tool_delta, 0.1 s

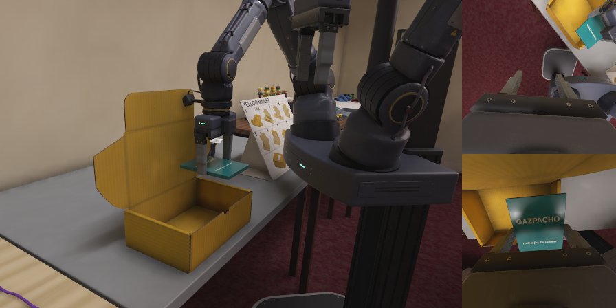R -27 238 735, 1 100 1, 50 -2 87, 99. L 132 15 535, 0 100 0, -16 0 99, 70. Base. Camera 396, 1 28 96, 100 -5 0

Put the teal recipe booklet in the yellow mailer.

R508471533502501500493 L500500500 B500500500
